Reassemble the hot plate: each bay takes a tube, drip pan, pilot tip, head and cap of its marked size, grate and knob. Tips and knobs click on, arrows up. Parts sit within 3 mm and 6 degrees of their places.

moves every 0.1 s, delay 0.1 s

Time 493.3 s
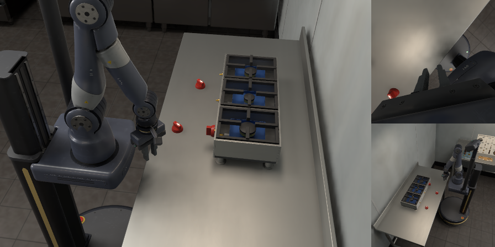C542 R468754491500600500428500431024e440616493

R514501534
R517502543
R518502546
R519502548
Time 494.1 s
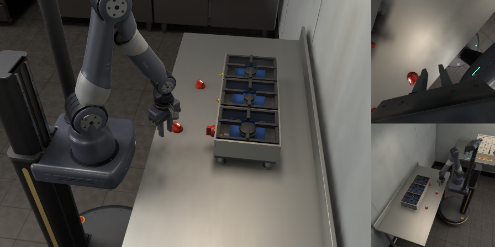C542 R481756524500600499428499431030e450620509

R518504546
R514511536
R510517525
R505513512
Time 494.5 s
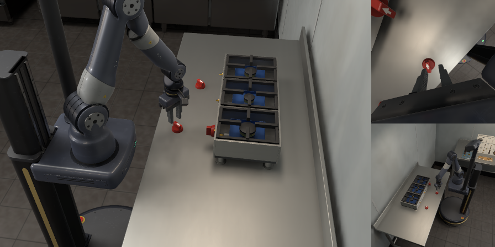C542 R489759543500600499428499431030e456625520

hold
hold
hold
R500508498500502500500
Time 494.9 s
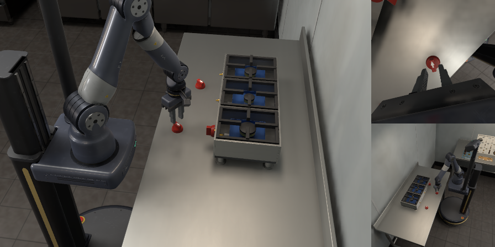C542 R490762546500600500428500431030e459628523

R500517498500505500500
R500519499
R500517499
R500510499500501499500
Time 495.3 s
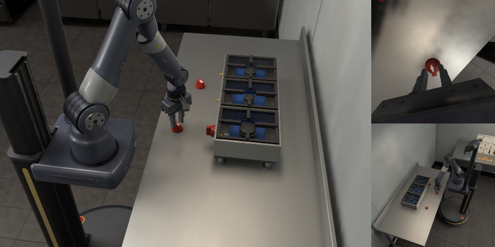C542 R491769546500600500425500434030e465633527

hold
R499499499500500500500
R499499499500500500470
hold
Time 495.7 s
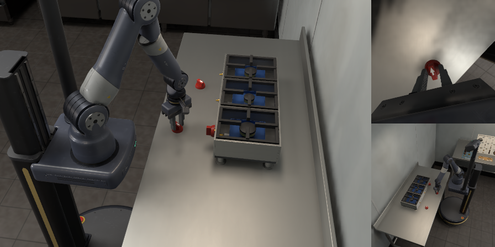C542 R491771546500600500424500435030e465633528

hold
hold
hold
hold
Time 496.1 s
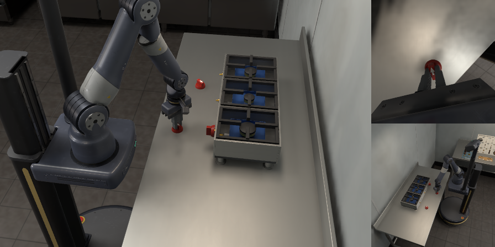C542 R491771546501600500424500435012e465633528

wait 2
R497484494496498501500
R493470488490496502500
R489476479480493501500
R490488472471490500500
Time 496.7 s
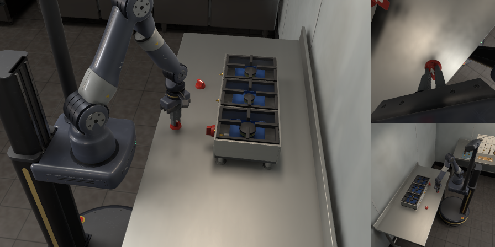C542 R488762541499599483428488431012e459629526

R499492471468489496500
R509491473469489490500
R517489480472488485500
R524488489474486480500
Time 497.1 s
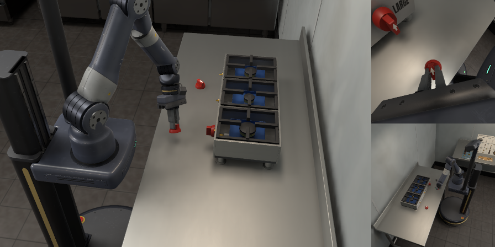C542 R490759531513584447436466431012e458632534

R529488500478484477500
R530489510483483475500
R529491520487481473500
R526493530491480473500
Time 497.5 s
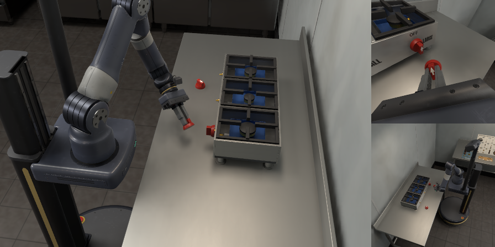C542 R504753534557549434442468425012e456644551

R522496539495478473500
R516498545499476474500
R508502550503475476500
R502505553506475478500
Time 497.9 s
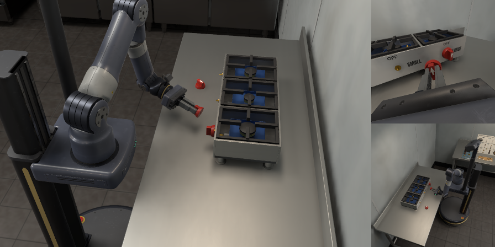C542 R511752554589519459462486409012e452658565

R498507548506477481500
R496506538505482486500
R497504522503489492500
hold
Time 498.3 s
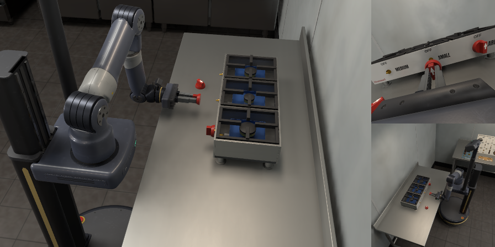C542 R510755571599500485485499401012e449670573

hold
hold
hold
R500499499501500500500
R510499498
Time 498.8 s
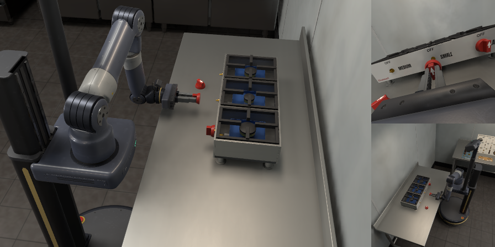C542 R510755571599500486486499401012e449670573

R526500495500500500500
R533500494
R530500494
R522500496
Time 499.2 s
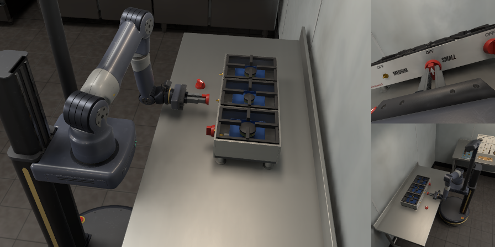C542 R522755569599500486486499401012e459671569

R517500496
R513499497
R512499497
R513499497
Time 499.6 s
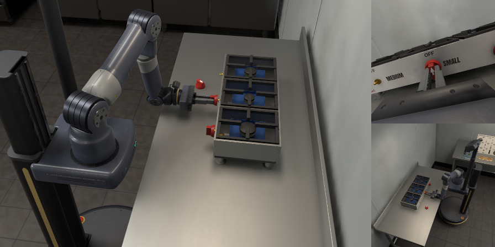C542 R528755568599500486486499401012e464671567

R515499497500500500500
R516499497
R516499497
hold
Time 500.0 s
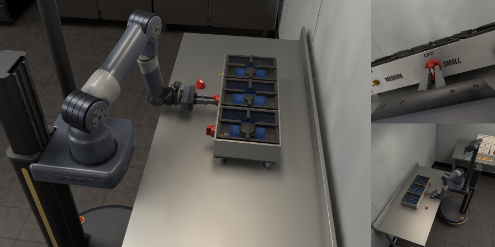C542 R529755568599500486486499401012e464672567

hold
R507499499
R500499500
R498499499
hold
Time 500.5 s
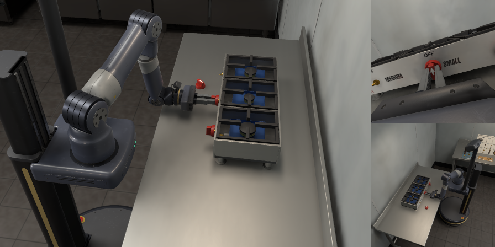C542 R529755568599500486486499401012e464671567

hold
hold
hold
hold
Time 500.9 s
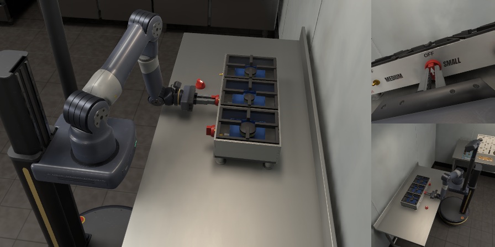C542 R529755568599500486486499401012e464671567

R499499499
hold
hold
R499499499500500500512
hold
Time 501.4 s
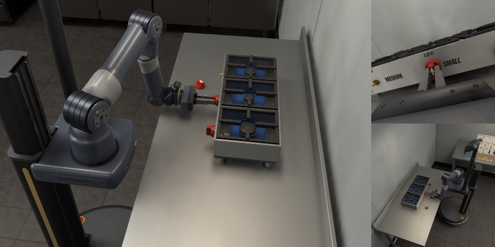C542 R529755568599500486486499401012e464671567

hold
hold
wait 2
R480499501500502501500
R462497501501505502500
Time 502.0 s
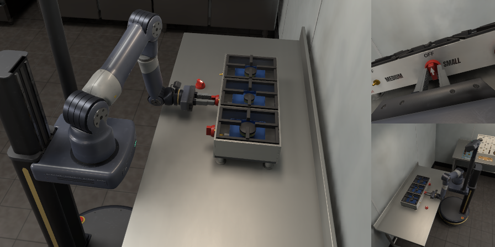C542 R527755568599500485485499401024e461671568

R465491494502515505500
R475488485504526509506
R481492484506531514500
R482498489509531518500
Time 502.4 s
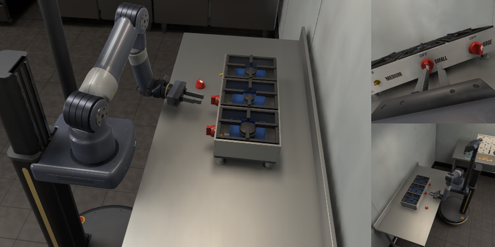C542 R514752565591511460459500409030e451662568

R482504498512529521500
R483510508516526523500
R486514521520522524500
R490514531522518524500
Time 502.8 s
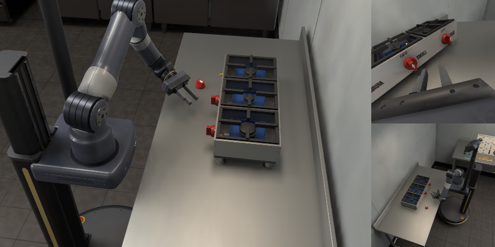C542 R506755566558547434426497433030e453655563

R496513541525513523500
R501511550528510522500
R507506554528507520500
R513502557529505517500
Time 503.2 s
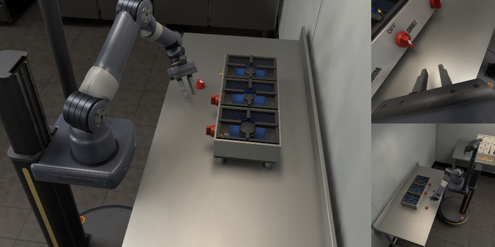C542 R505760586524584451416492446030e460655559

R518496557529502514500
R520494552526500511500
R519501543522500508500
R514510530516500506500
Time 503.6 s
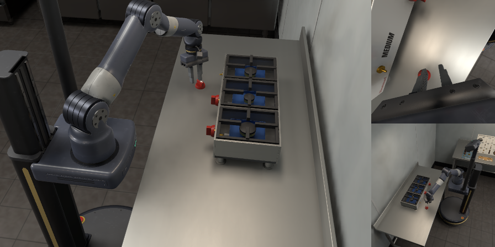C542 R513759610505599488416498446030e467659558

R508509516509500503500
hold
hold
hold
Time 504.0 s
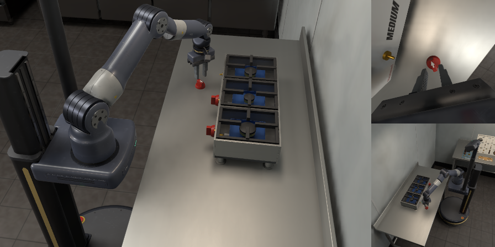C542 R516762616501600499416500446030e470662558

hold
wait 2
R498499498
hold
hold
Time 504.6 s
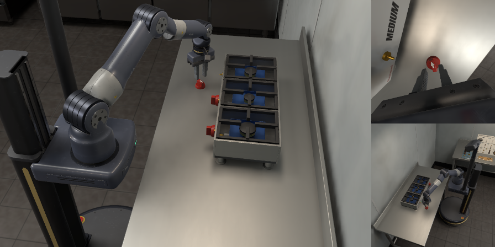C542 R516762616501600499416500446030e470662558

hold
R500508499501496500500
R500517499501493500500
R500520499500494500500
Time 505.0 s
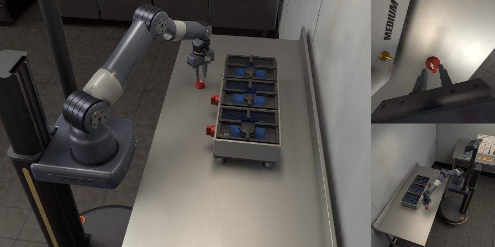C542 R516765616501600500418501442030e470662558

R499518500
R499511500
R499503499
hold
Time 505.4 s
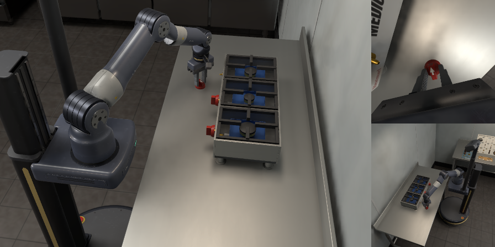C542 R516771616501600500420500439030e471667560

R500499499500500500470
hold
hold
R499499499
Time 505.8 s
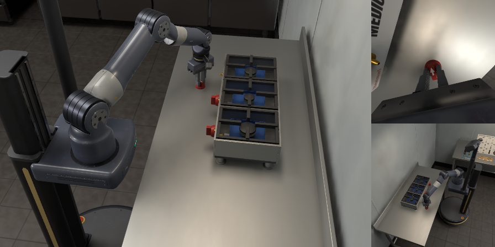C542 R516771616501600500420500439013e471667560

hold
hold
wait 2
R499484493496499498500
R499472486491497495500
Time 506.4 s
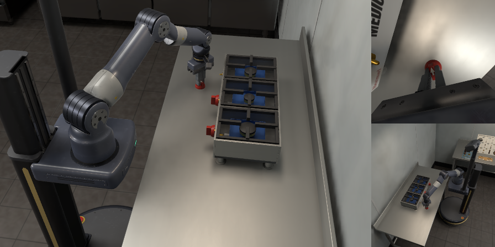C542 R516771616501600500420500439012e471667560

R499479475483494490500
R501492466476492485500
R504496467474491481500
R507493471474490479500
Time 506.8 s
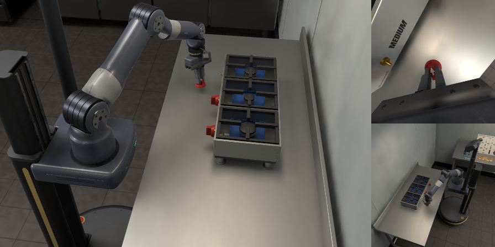C542 R516763604519594472426495432012e464662562

R509491478476489477500
R510489484478488475500
R510488493481486475500
R508488501484485475500
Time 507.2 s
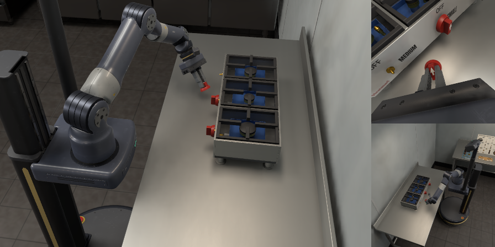C542 R520759597550571451435494424012e459665566

R505489510486483474500
R501491518488481474500
R496494525491480475500
R491497530493478475500
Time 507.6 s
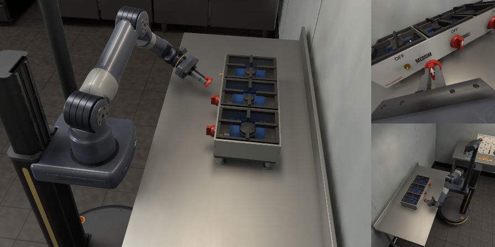C542 R522755603587530460459498409012e450674575

R488500529495480479500
R488501526497484484500
R493501515498490491500
hold
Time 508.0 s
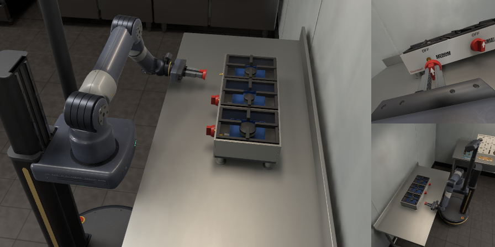C542 R517755615599501484484499401012e445684579

R500499499
hold
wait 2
R501499499
hold
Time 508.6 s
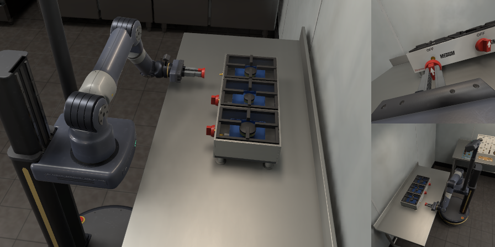C542 R517755615599500486486499401012e445684579

R501499499
hold
hold
hold
R517499497
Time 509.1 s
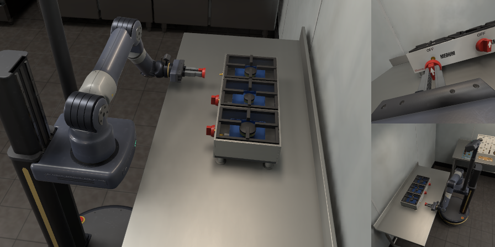C542 R517755615599500486486499401012e445684579

R533499494
R535500493
R526500495
R518500497
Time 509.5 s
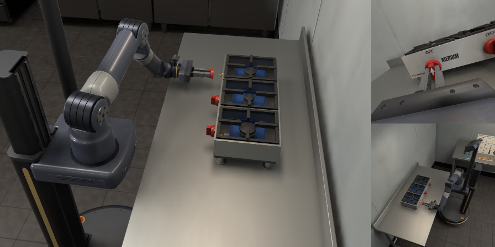C542 R530755614599500486486499401012e454685577

R514499497
R513499497
R513499497
R513499497
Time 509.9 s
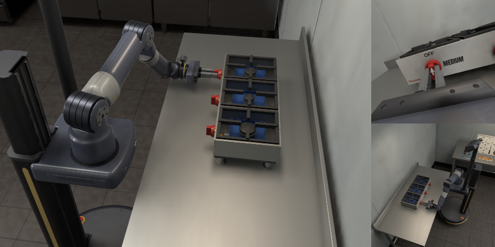C542 R535755613599500486486499401012e457686576

R517499497
R518499497501500500500
hold
hold
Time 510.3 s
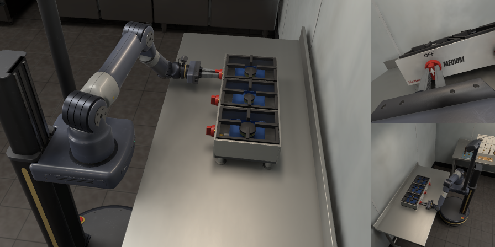C542 R536755613599500485485499401012e457687576

R507499499
R500499500
R499499500
R500499499
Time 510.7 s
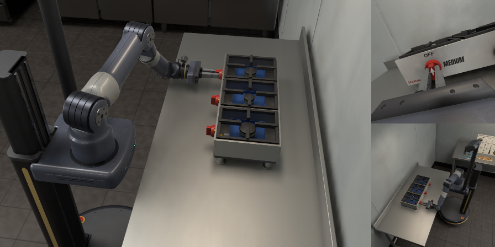C542 R536755613599500486486499401012e457686576

hold
hold
R500499499
hold
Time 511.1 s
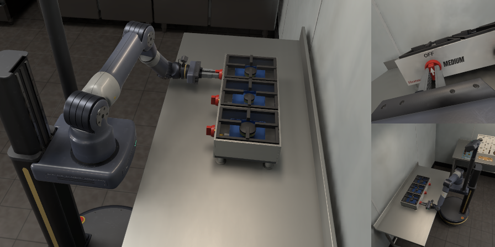C542 R536755613599500486486499401012e457686576

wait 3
R498499500
R497499501
hold
hold
R497499500501500500512
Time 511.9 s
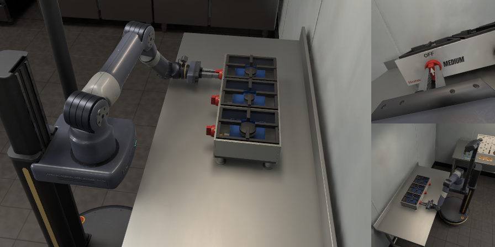C542 R536755613599500485485499401012e457686576

hold
hold
hold
hold
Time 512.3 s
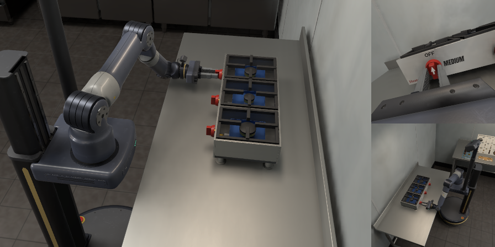C542 R535755613599500486486500401024e456686576

hold
hold
hold
R501499498
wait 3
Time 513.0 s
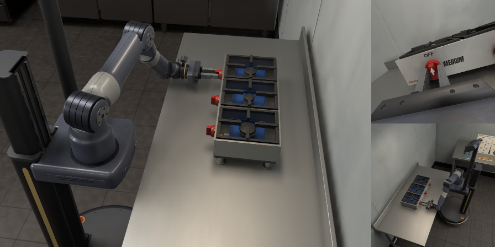C542 R535755613599500485485500401024e456686576

R484498502
R469494504
R466480504
R472469503500500500540
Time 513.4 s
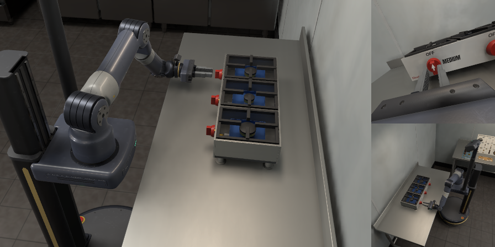C542 R525751614599500486486500401024e450682577

R478467502500500500540
R484473501500500500540
R491484500500501500532
hold
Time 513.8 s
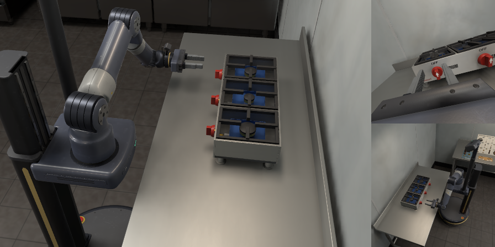C542 R518740615599500486486500401056e445672575

R500499499
hold
hold
hold
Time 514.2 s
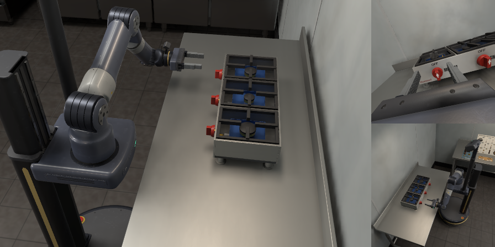C542 R518740615599500485485499401070e445672575

hold
hold
hold
hold
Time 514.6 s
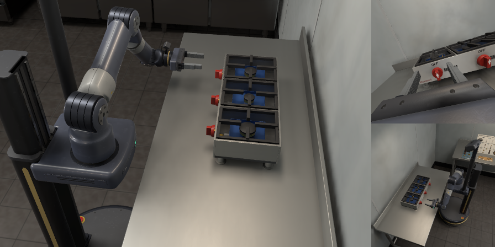C542 R518740615599500485485499401070e445672575

hold
hold
hold
hold
